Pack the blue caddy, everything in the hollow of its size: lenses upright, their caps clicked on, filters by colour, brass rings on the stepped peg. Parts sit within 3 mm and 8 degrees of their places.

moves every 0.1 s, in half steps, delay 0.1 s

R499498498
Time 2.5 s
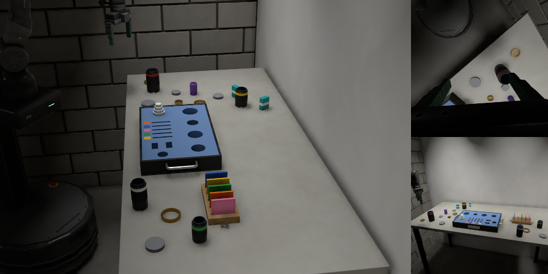C529 R409660752500600500548500588110e329559732

B502499501
R497500499 B506495505
B512489511
B518484516
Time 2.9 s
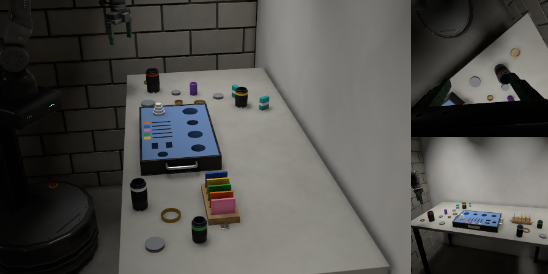C529 R410660751500600500547500588110e330559729

B523480520
B529475525
B534471530
B539467534
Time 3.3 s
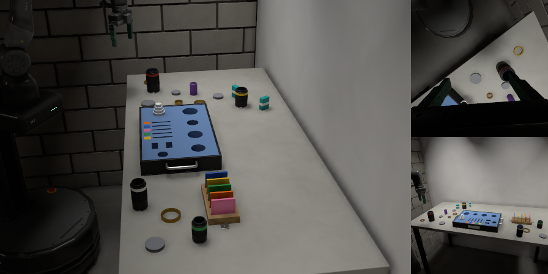C529 R413660746500600500541500591110e334559721

B543464537
B546461540
B549459542
B552457544
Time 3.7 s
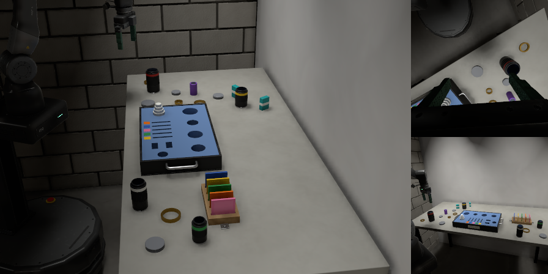C529 R420660736500600500529500596110e346559699

B554456546
B555455547
B556455548
B555455547
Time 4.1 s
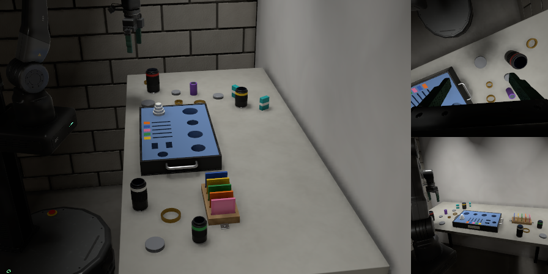C529 R430660726500600500515500599110e362559680

B554455546
B552457545
B550459543
B547461540
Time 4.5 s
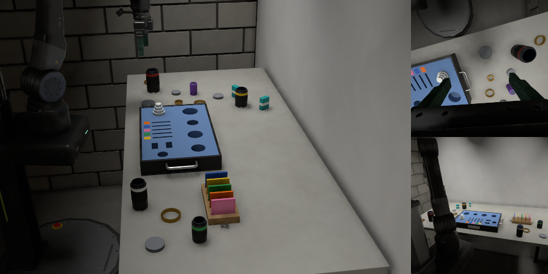C529 R439660719500600500503500600110e375559666

B543464538
B539467534
B534471530
B529475525
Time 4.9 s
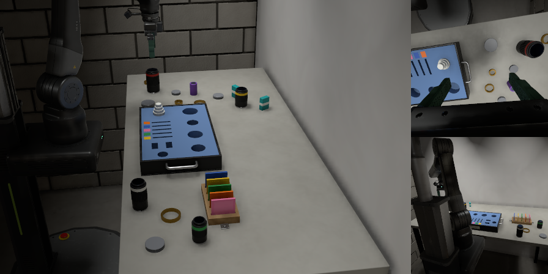C529 R448660713500600500492500600110e391559654

B524480521
B518484516
B513489511
B507494506
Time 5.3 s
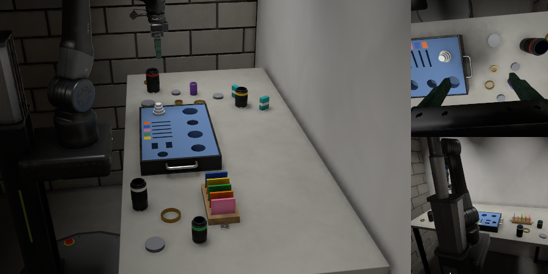C529 R454660711500600500486500599110e402559647

hold
hold
hold
hold
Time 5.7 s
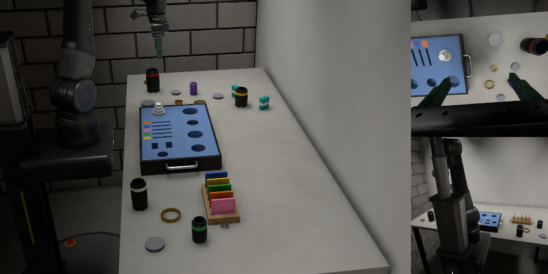C529 R453660711500600500486500599110e402559646

hold
R494504517500500500469
R489510539
R484518564
R477524583
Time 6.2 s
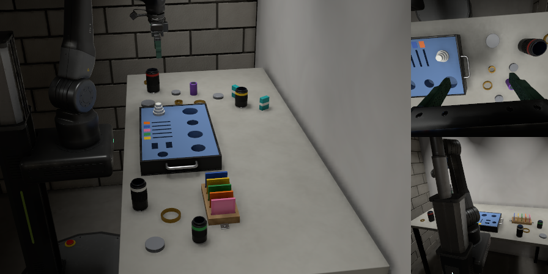C529 R452662717500600500486500599110e403561652

R475528593502502500500
R475530593
R476534591
R476538591
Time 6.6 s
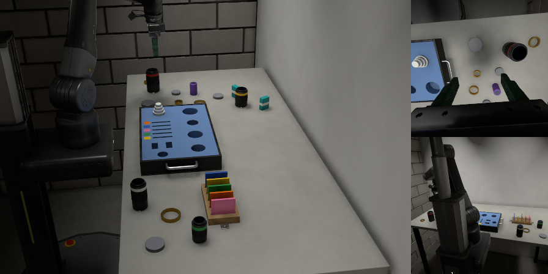C529 R447668737500600500487500599079e405568668

R476544587
R478552581502502500500
R480562571
R483570560
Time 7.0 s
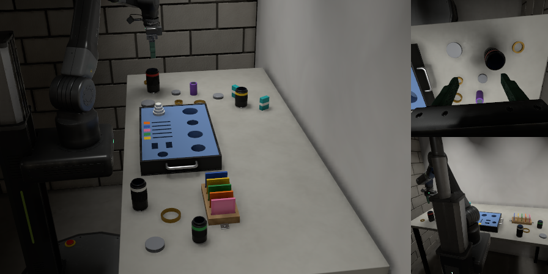C529 R442679756500600500488500599079e405578684

R489562539
R497546516
R500524502
R498508498
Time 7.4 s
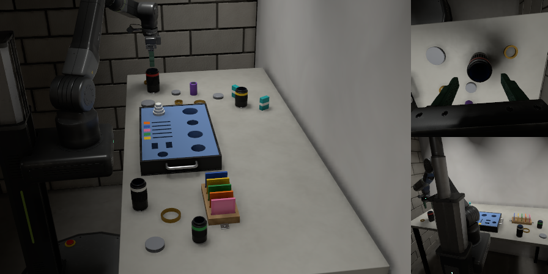C529 R440691763500600500488500599079e406584691

hold
hold
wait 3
R498496498
hold
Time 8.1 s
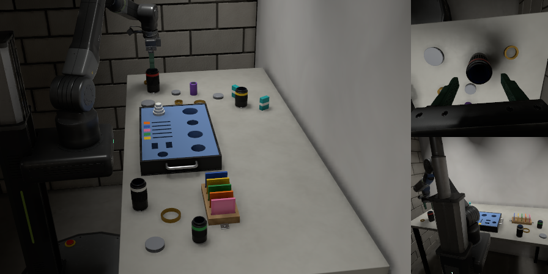C529 R440692763500600500488500599079e406584691

hold
hold
R499518496
R499538496
R500550498
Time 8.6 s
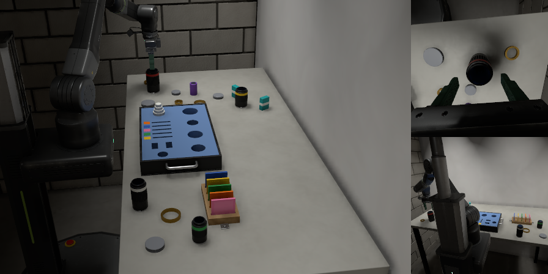C529 R440696763500600500488500599079e406586693

R500552498
R498546498
R498532498
R498516498
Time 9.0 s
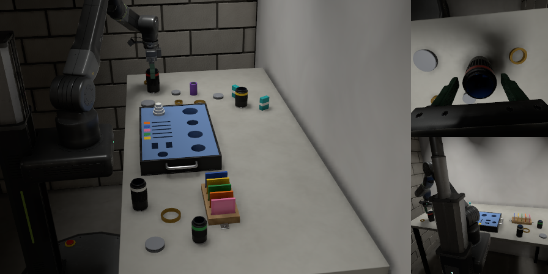C529 R440705763500600500488500599079e407590697

hold
hold
R500498498500500500472
R500498498
hold
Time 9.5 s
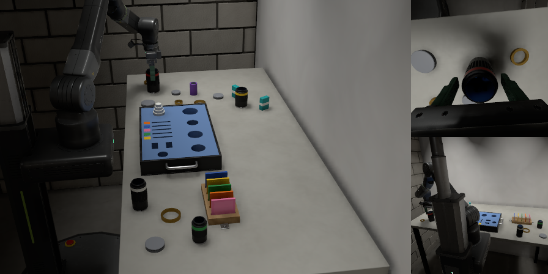C529 R440706763500600500488500599078e407590697

hold
hold
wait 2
R498498498500500498490
hold
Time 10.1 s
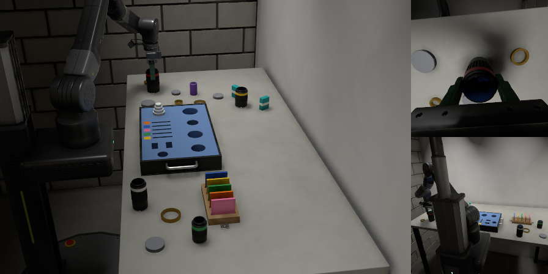C529 R440706763500600500488500599059e407590697

R500498498500500500500
R500498498
hold
hold
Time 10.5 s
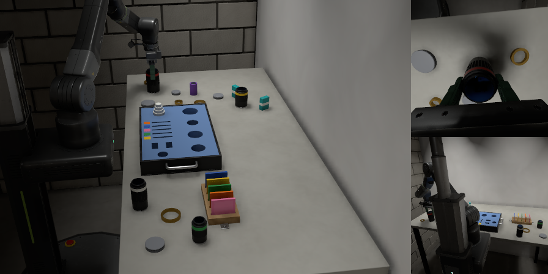C529 R440706763500600500488500599059e407590697

R501476494
R505454487
R518436465
R532430440
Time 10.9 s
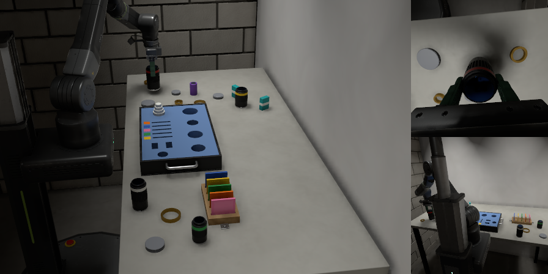C529 R442699759500600500487500599059e407585692

R543436419
R546452412
R549464409
R552468407
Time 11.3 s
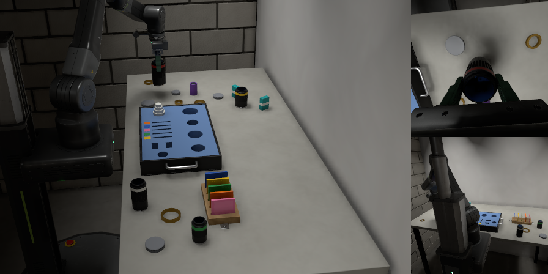C529 R452688741500600500487500599059e410575678

R550472405
R550476405
R550478405
R552478405
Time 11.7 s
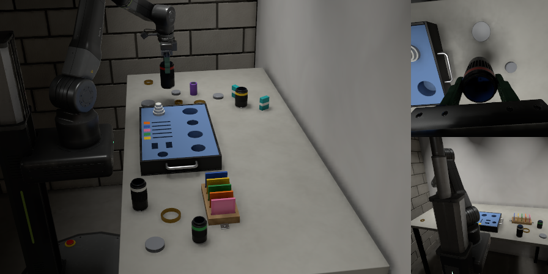C529 R463683721500600500488500599059e414569665

R552478405
R550480405
R550484405
R552488405
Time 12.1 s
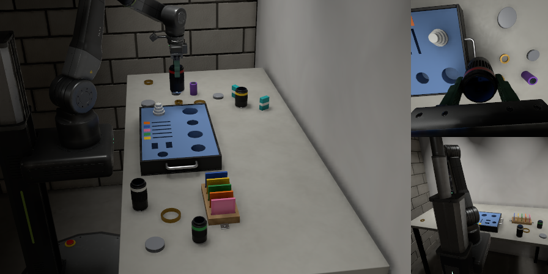C529 R474680701500600500487500599059e416565654

R549500410
R542510421
R530524439
R522534458
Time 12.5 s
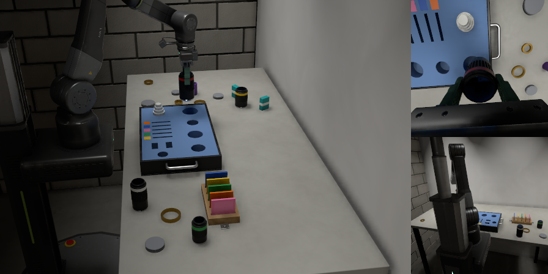C529 R483682685500600500488500599059e420564650

R511538478
R502534490
R498518498
hold
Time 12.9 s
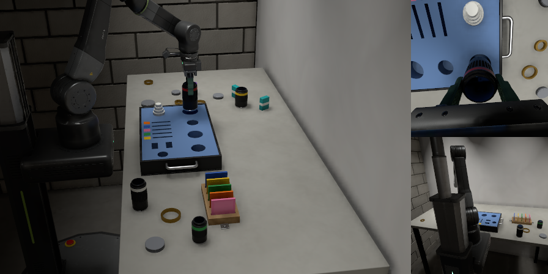C529 R485690681500600500488500599059e425566651

hold
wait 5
R498500500
R496502499
R496506499
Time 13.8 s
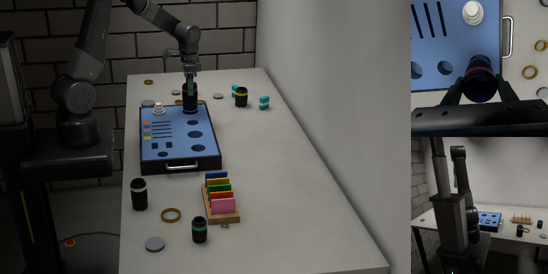C529 R485690681500600500488500599059e426567652

R498508500
R498508498
R498506498
R498504498
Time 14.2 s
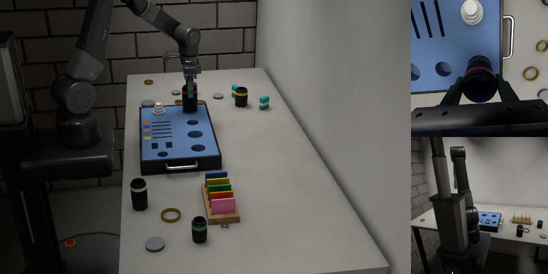C529 R485693681500600500488500599059e427568653

hold
hold
hold
R498508498
R498522498
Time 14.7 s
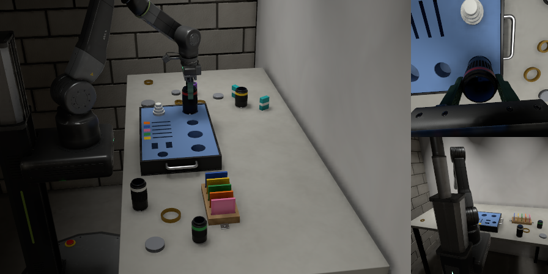C529 R485694681500600500488500599059e428568653

R497528497
R498526500
R498518500
R498510498500500500513
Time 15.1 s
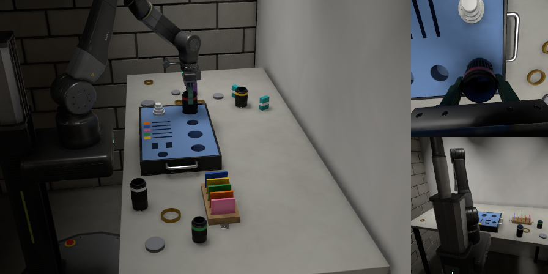C529 R485701681500600500488500599059e431571656

hold
hold
hold
hold
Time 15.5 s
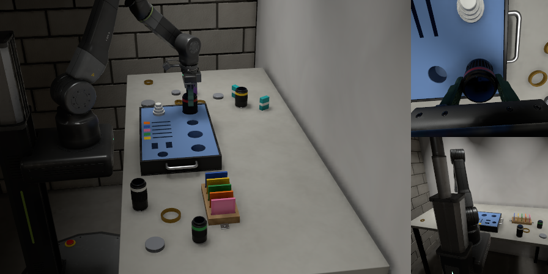C529 R485701681500600500488500599067e431571657

hold
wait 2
R498478500
R500456500
R507432504
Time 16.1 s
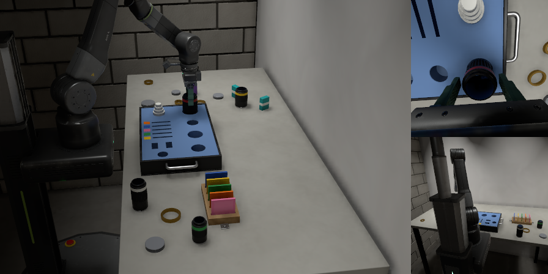C529 R485697681500600500488500599072e429569655

R520420513
R542430530
R566452545
R578474554
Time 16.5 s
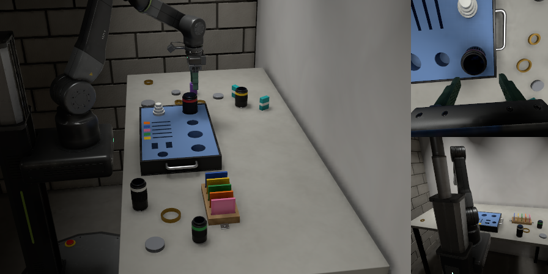C529 R494683688500600500488500599072e428569653

R581488557
R583496560
R583500560
R581504557
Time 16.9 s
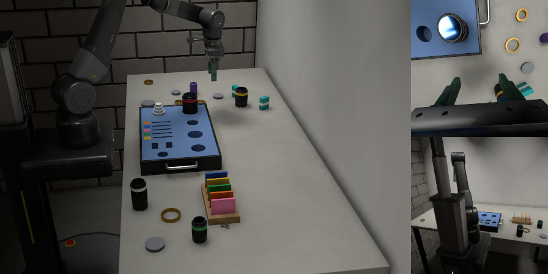C529 R512681701499600500488500599072e440579663

R580508555
R580514555
R580522555
R574534554
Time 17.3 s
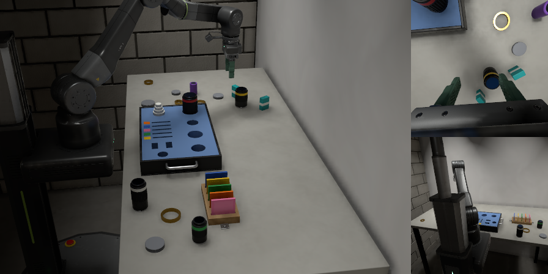C529 R530685713499600499488500599072e453595672

R563544547
R541546530
R520540513
R506522501
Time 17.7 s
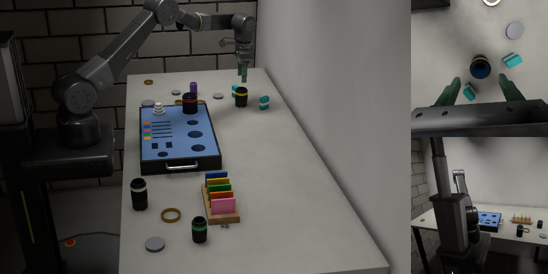C529 R540694720499600499488500599072e461608678

hold
hold
R498498500
R498502500
R494520499
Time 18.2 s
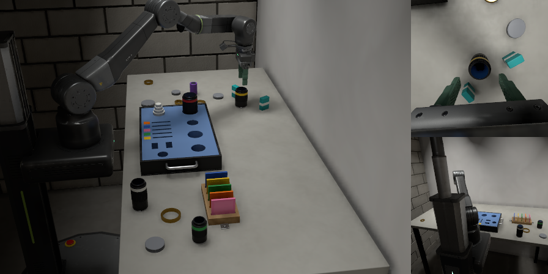C529 R540696721500600500488500599072e462610679

R493540496
R493556496
R495562497
R496552499
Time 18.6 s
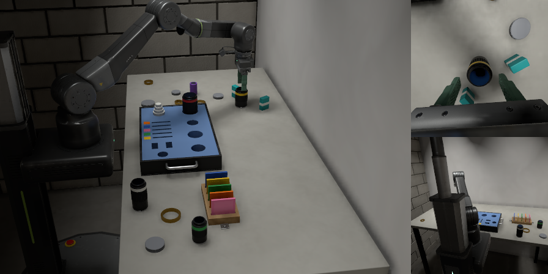C529 R539705721500600500488500599072e463614680

R498536500
R498516498
hold
hold
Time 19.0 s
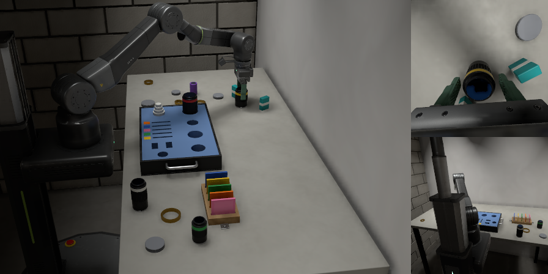C529 R539713721500600500488500599072e464616681

R498496498500500500473
hold
hold
hold
hold
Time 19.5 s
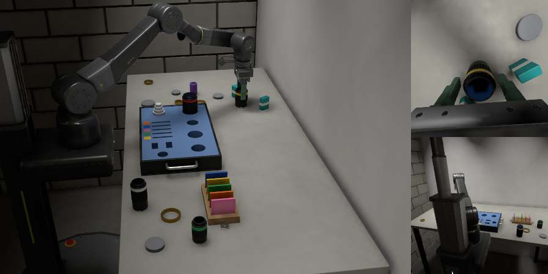C529 R539712721500600500488500599060e464616681

hold
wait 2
R497478495
R492458488
R481438467
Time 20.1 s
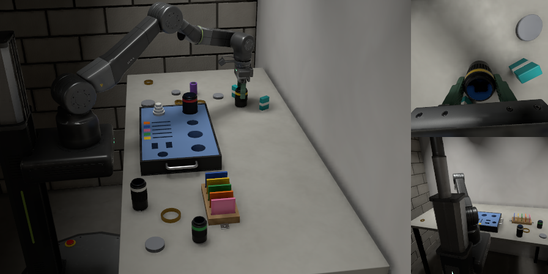C529 R539710720500600500488500599054e463613680

R468432444
R457438425
R454452414
R451464409
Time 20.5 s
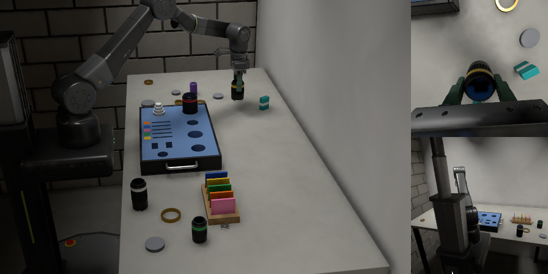C529 R532698708500600500487500599054e456595670

R450470411
R449474409
R449478409
R449480407
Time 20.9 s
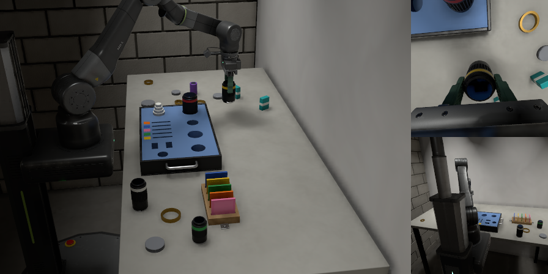C529 R522693691500600500487500599054e449584661

R449480409
R449478409
R449478409
R449480407
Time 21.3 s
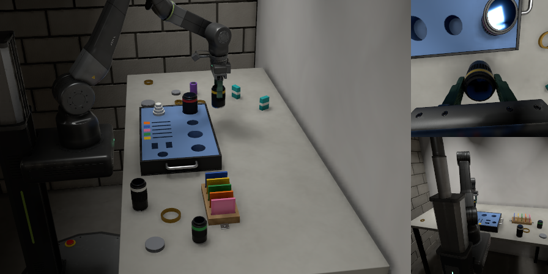C529 R510688668500600500488500599054e439571647

R449484407
R449488409
R448494411
R453504418
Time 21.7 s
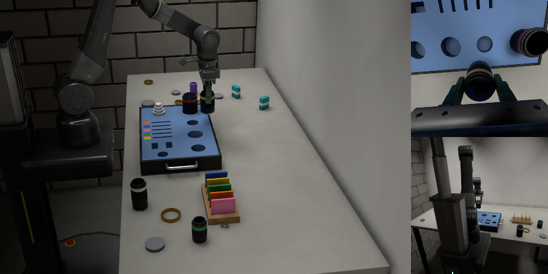C529 R499686649500600500487500599054e430565636

R459514427
R468526444
R478536462
R488538481
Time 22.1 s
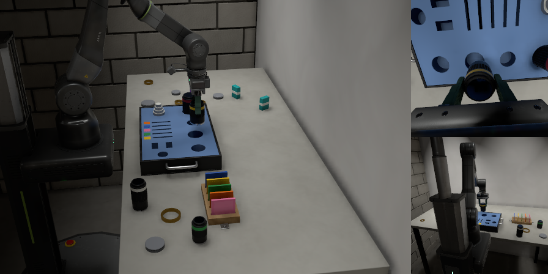C529 R491690634500600500488500599054e429564632

R495532493
R498518500
hold
hold
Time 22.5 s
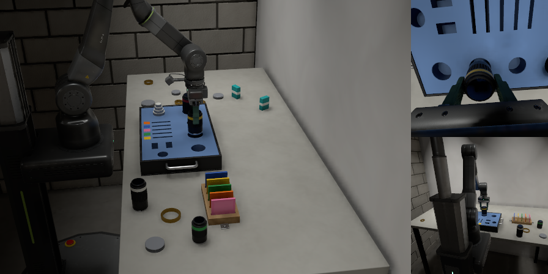C529 R491696633499600500488500599054e433565633

hold
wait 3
R498498502
hold
hold
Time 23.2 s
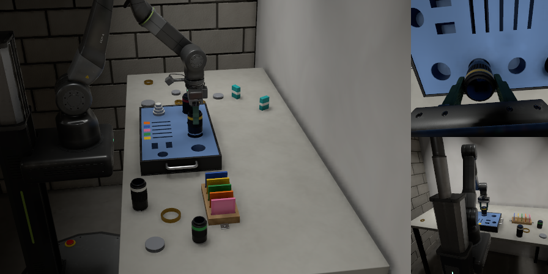C529 R491696633500600500488500599054e433566633

hold
R498504498
R497510497
R497512497
R498512500
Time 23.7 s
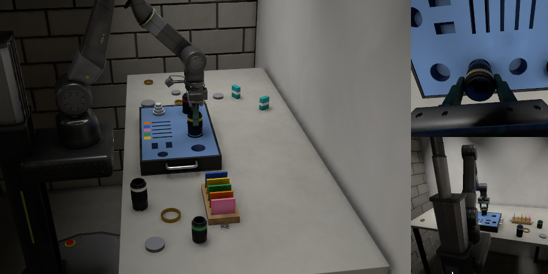C529 R490698633500600500488500599054e434566633

hold
hold
hold
R498510500
R498524500
